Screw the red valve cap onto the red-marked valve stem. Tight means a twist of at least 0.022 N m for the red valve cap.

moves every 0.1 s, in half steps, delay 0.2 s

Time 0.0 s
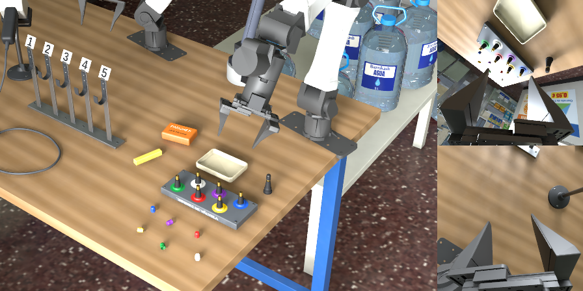C537 R420728686479585452404472492075 L510729559468590469595530488075

hold
E491510
E470536
E442568
E420594
E413602
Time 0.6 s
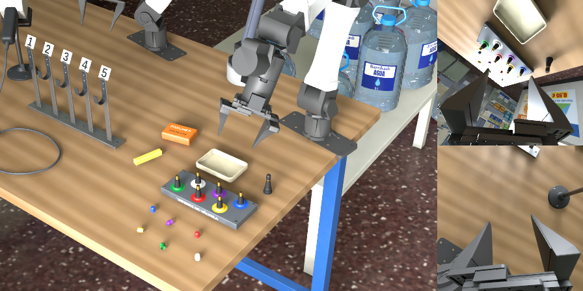C537 R420728686479585452404472492075 L510729559468590469595530488075

E425588
E452556
hold
hold
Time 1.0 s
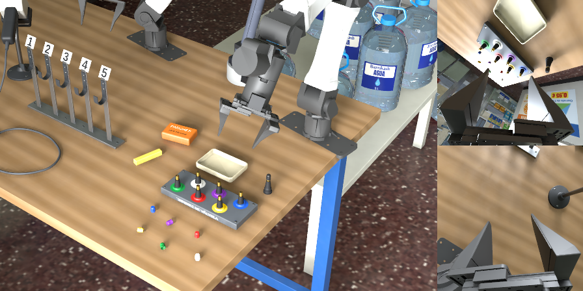C537 R420728686479585452404472492075 L510729559468590469595530488075

hold
hold
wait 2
L494498492512486501469
L488494479522470500500
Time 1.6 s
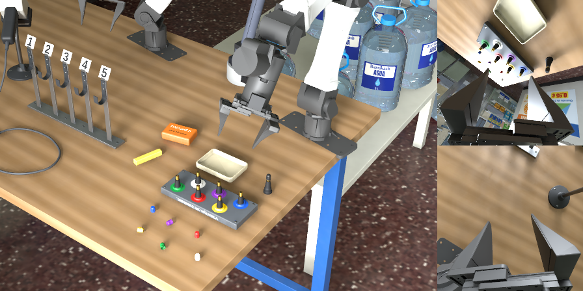C537 R420728686479585452404472492075 L510729559468590469595530488075

L483494455534446497500
L477492429539424495500
L472494414543408493500
L471500410544402490500
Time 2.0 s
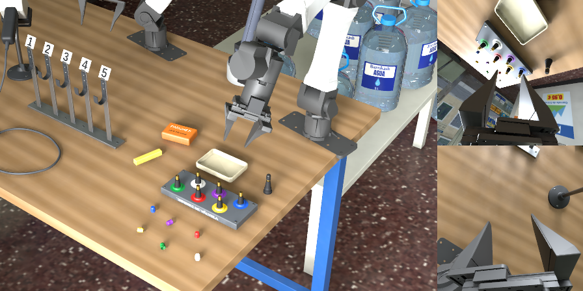C537 R420728686479585452404472492075 L509729558471592472596529497044

L471508410545398488500
L471518410544396486500
L473528411541396483500
L476542412540396481500
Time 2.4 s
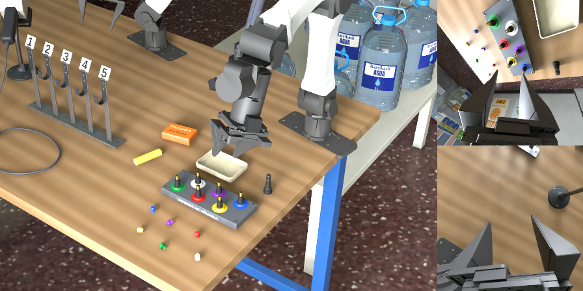C537 R420728686479585452404472492075 L503728544482596480590524536044

L477560414534396479500
L479576419530400479500
L484584430525410479500
L488584442522424481500
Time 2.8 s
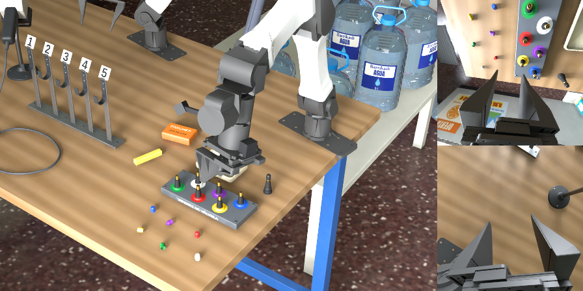C537 R420728686479585452404472492075 L497732530493599491567511573044

L493570452516444483500
L495556462
L501536473
hold
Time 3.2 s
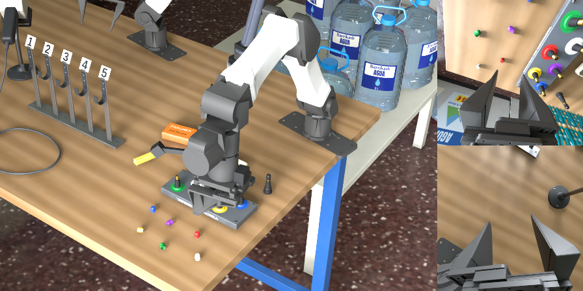C537 R420728686479585452404472492075 L493743521502600501539498592044

hold
hold
L502518490506498499480
L496528491508502503500
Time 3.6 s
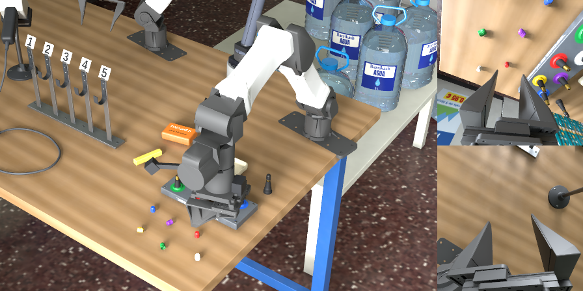C537 R420728686479585452404472492075 L492746519504600503532496595044

L493548486509502505500
L493566486507502506500
L493568486
L493560486
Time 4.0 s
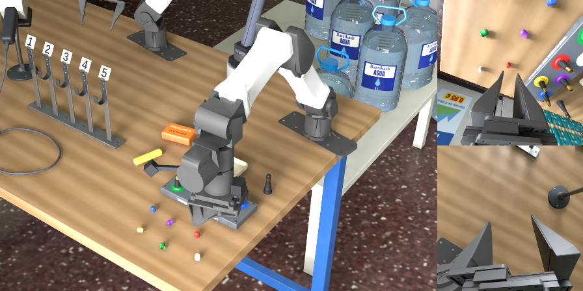C537 R420728686479585452404472492075 L491748518503600504532495595024

L499552494
L503544501504502500500
L505538502
hold
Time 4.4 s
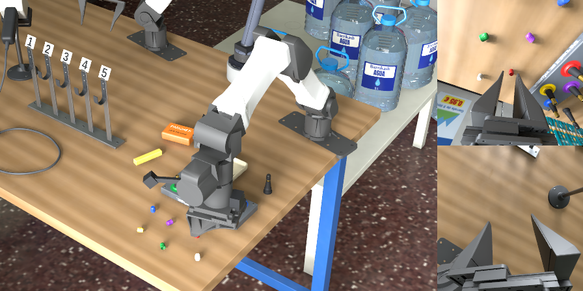C537 R420728686479585452404472492075 L490753517502600505532495595024

hold
L506528504506500499500
hold
L507526506
L515518508506500495500
L523510511505498491500
L525508510
hold
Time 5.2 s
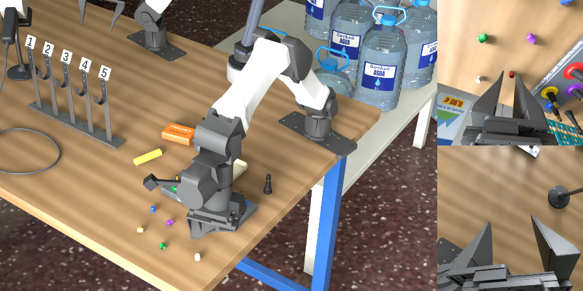C537 R420728686479585452404472492075 L490755517502600505533495594024

hold
hold
L518502505502498495482
hold
